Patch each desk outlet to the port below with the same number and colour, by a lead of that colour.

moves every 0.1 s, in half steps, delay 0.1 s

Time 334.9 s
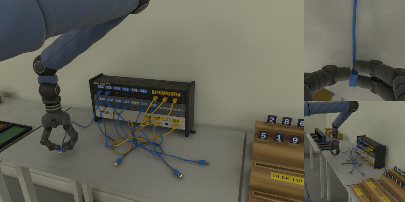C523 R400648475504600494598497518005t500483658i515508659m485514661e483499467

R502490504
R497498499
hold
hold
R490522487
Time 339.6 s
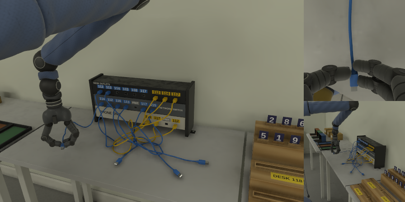C523 R401645476504600495598497518006t500483659i515506660m485516660e484497466

hold
hold
hold
R505482502500516500500
R512468508502532499500e523482483
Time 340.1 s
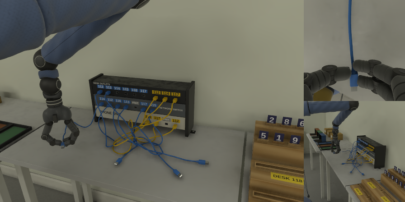C523 R401644476504600495598497518005t500483659i515506660m485516660e485496466

R526468514502550499500e537484474
R538478520501560497500t500518489i500485491m500484492
R544488524499568498500t500520488i500484490m500483491
R543492522499572498500t500522486i500482489m500481490
R540490521501572497500e543510469
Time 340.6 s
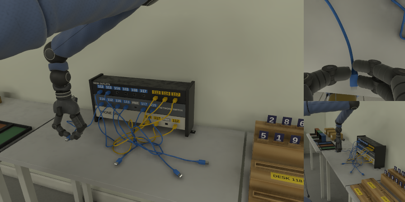C523 R409638481503600494596496472005t500483659i515506660m485515660e494494459

R538484520500572496500e536504473
R533478518500572496500e534502473
R529474515500572496500e534502473
R525472515500572496500e532502474
R525472515498572496500e530504475
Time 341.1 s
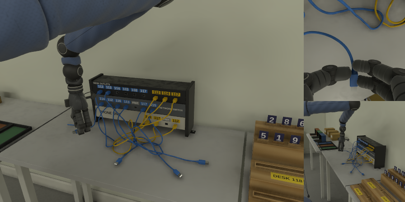C523 R419634486500600493558494419005t500483659i515506660m485515660e504495452

R525472515499574498500e530504473
R525472515499574498500e530502473
R524472513497572499500e531504471
R522470514497572499500e529502471
R522472514497572497500
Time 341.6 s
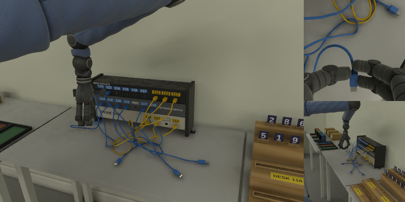C523 R427626490496600492488492401004t500483659i515505660m485515660e511495445

R523470516497572497500
R523472516497574499500
R522472514497574499500e527508472
R523470516497574499500e525502473
R522470519497572499500e525502473
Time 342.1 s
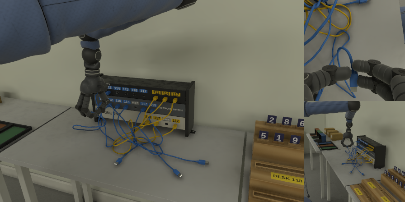C523 R433619495493600494429490431004t500483659i515505660m485515660e518496437

R523468520498572501500e524506471
R523468520496572502500e524504471
R522466525496572502500e521502475
R520466528498572501500e514504483
R518466536498570501500e513506485
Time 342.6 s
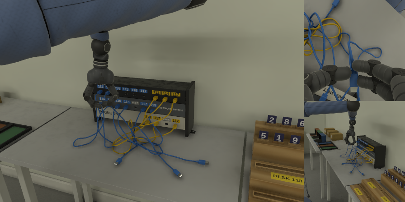C523 R440611501488599498401488490004t500483659i515505660m485515660e524496431

R518470540498568501500e510504489
R517482543498558501500
R516494545500542500500
R517510552500522500500
R520518559t500521486
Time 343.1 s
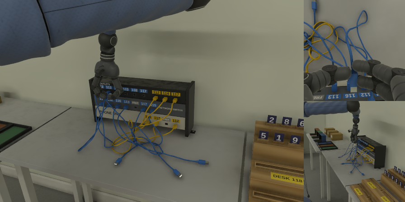C523 R445607513487599503409487539004t500483659i515505660m485515660e525497430

R519516551t500518489i500486492m500485493
R512508536502500499500t500520488i500485491m500483492
R506500517t500522486i500483489m500482490
Rt500519488i500485491m500484491
Rt500517489i500487492m500485492
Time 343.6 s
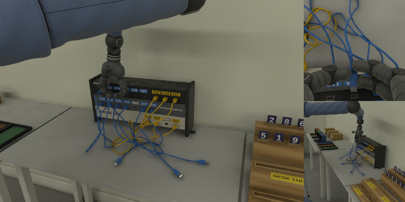C523 R449610523487599503409487540004t500483659i515505660m485515660e521499434

R497496499502500499500
Re500498500
R497498503501498502500
R499496507502498504500
R500496509502498504500
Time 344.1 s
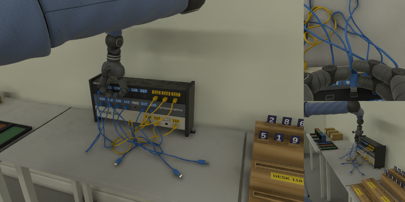C523 R449610523486599504409486540005t500483659i515505660m485515661e521499434

R502496508
R501498506
R500500504
R499500503
R499498503
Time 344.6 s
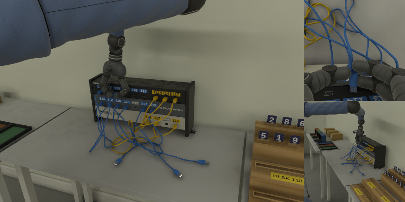C523 R450610526485599504409484539005t500483659i515505660m485515661e522499434

R500496504
R501496506
R502496508500498496500
R502496508500496491500t500519488i500485491m500484491
Rt500521486i500484490m500482490
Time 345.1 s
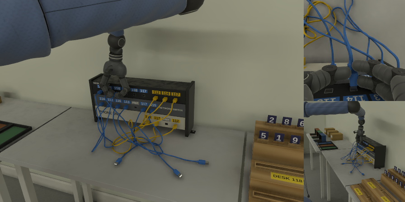C523 R450610527486599504408486538005t500483659i515505660m485515661e521499435

Rt500523484i500482488m500480488
R499496503
hold
R499496503
R501496506503500497500
R502498508505498496500
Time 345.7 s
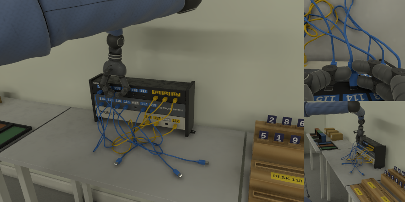C523 R451610527488599504408488537005t500483660i515505660m485515661e519499436

R501498511505498497500
R502496514505500497500
R503496516
R504496518
R504496518
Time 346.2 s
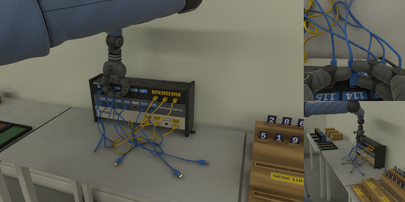C523 R451611528490599507407488536005t500483660i515505660m485515661e520499436

R507496519
R507496521
R509496524
R510496526
R512496530
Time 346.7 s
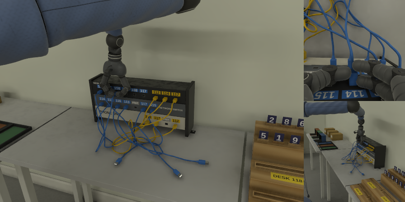C523 R451610529490599507407488536005t500483660i515506660m485514661e519499437

hold
hold
R506498513e501490497
R502498499e504492494
R500498496
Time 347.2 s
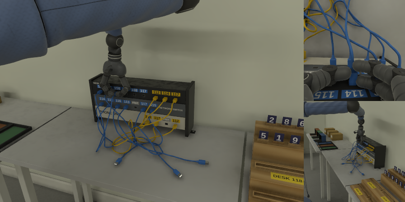C523 R451610529490599507407488536005t500483659i515506660m485514661e519499437

hold
R498496496
hold
hold
R499498498t500521486i500484491m500483490
Rt500511493i500496496m500492494
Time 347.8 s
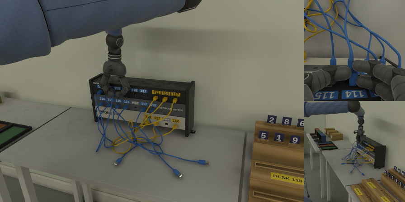C523 R451610529490599507407488536005t500483660i515506660m485514661e520498436

Rt500499498i500510500m500503498
Rt500495499i500515500m500506499
R499496498t500494499i500515501m500506499
R497492497t500494500i500510501m500505500
R491474484t500498500i500503500m500503500
R484454465t500497500i500502500m500503500
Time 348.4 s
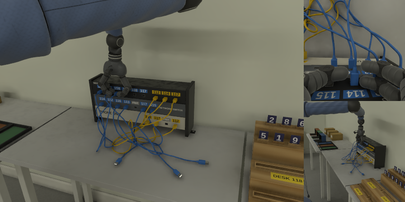C523 R452610529490599507407488536021t500477658i515522660m485521660e520498436

R479442435
R480446408500504500500i500502500e534470449
R498470391499514498500e539456436
R522496384497524499500e548474423
R557518395497532499500e559508409
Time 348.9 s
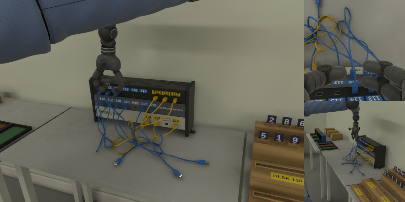C523 R449599511491599509409488540027t500475658i515524660m485524660e527489425

R584530411497536499500e562526401
R602534420497542499500e555528400
R604532430497546497500
R608532433498550496500
R610534437497552495500e540532405
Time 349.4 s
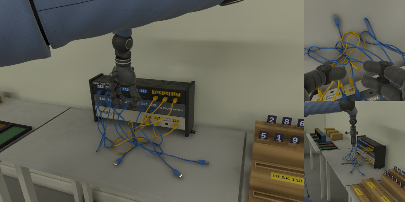C523 R471607487495599510428490569027t500475658i515524660m485524660e542493399

R609534439496552495500e532528412
R610532443496552495500e526526418
R611534445497550495500e522526419
R613534444498550496500e518526419
R613536444497550497500e518526419
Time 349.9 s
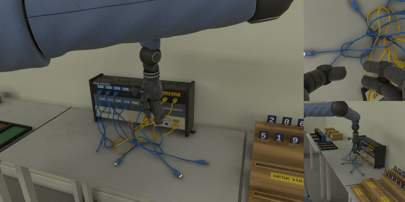C523 R501616472503600508467493594027t500475658i515524660m485524660e550501375

R611540445497546497500e513528428
R609544445498542496500e508526437
R604552448498538496500e506528442
R586560456498532496500e504526465
R563568469498524496500e502528486
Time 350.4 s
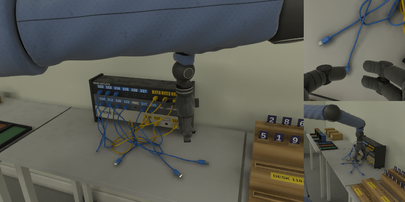C523 R531629457506600504508496600027t500475658i515524660m485524660e553507356

R534566482499512498500e501526497
R509556491499504498500e501528506
R497528499
hold
R496496500502500499500
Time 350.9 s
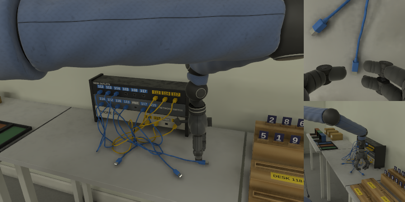C523 R540644453507600501519497598027t500475658i515524660m485524660e553513355

R497496499
R498500501
R499516503
R500534504500498500500
R499544503
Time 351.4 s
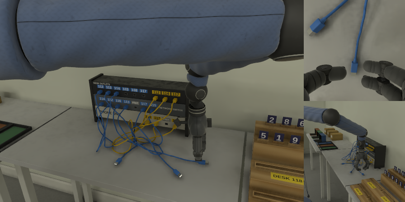C523 R540645453508600502520497598027t500475658i515524660m485524660e553514356

R499544503502498499500
R497534499
R497522499
hold
hold
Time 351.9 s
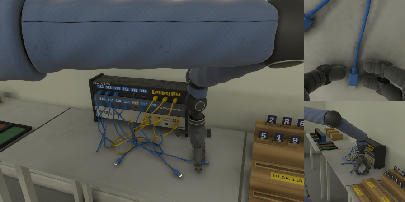C523 R540656454508600502518497598027t500475658i515524660m485524660e553517359

Rt500504501i500497501m500496500
Rt500505501i500496501m500495500
Rm500495500
Rt500503501i500496501m500495500
Ri500496501m500495500
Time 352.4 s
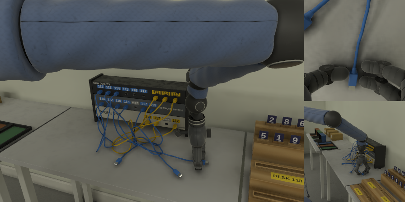C523 R540656454507600502518496598018t500479658i515521659m485520660e553517359

Rt500502501m500495500
Rt500502501i500496501m500495500
Rt500503501i500496501m500495500
Rt500498501i500496501m500501500
Ri500496501
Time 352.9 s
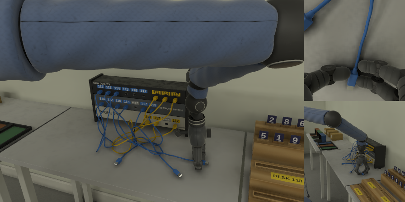C523 R540656454507600502518496598010t500482658i515515659m485514661e553517359

Ri500496500m500501499
Ri500496501
Ri500496501
hold
Ri500496501
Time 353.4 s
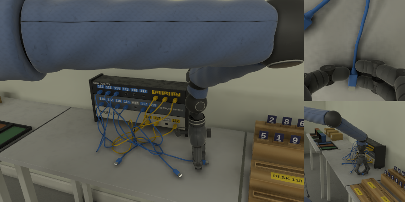C523 R540656454507600502518496598010t500480658i515510659m485515660e553517359

Ri500496501
Ri500496501
Ri500496501
R497504495t500505499i500498499m500496498
Rt500513494i500492495m500490495
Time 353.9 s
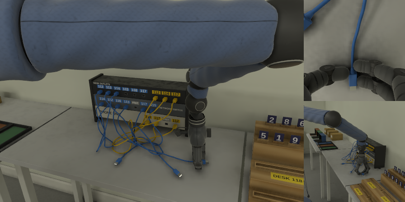C523 R540656455507600503518496598009t500480658i515507660m485516660e553517359

Rt500520489i500486491m500484491
Rt500521488i500484491m500482490
hold
hold
R497500499t500520488
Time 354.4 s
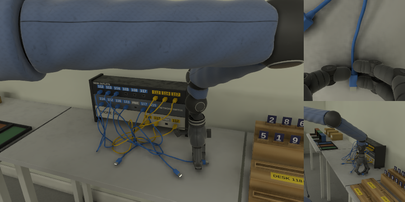C523 R540656454507600502518496598005t500483657i515507658m485514659e553517359

R497492499500496500500
R497480499500494500500
R495462503500488500500t500519488m500483491
R492450506499484498500t500516491i500487493m500485493e502482495
R486450508499484498500t500515492i500488494m500487494e501480502
